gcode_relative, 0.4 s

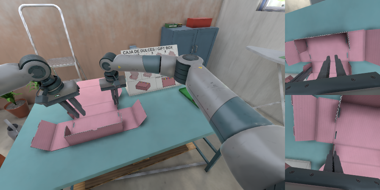R 706 -79 840, 10 -1 -99, 3 100 0, 2. L 612 101 897, 9 -22 -97, 3 97 -22, 18. Base. Head -21 37. Camera 134 -30 1313, 74 -28 -61, -35 -94 0

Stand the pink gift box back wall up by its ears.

T1 G91 G1 X-6.7 Y0.4 Z3.7 A0.0 B-8.8 C0.3 S0.0
T2 G91 G1 X52.7 Y40.0 Z18.3 A8.6 B15.3 C-0.5 S44.2
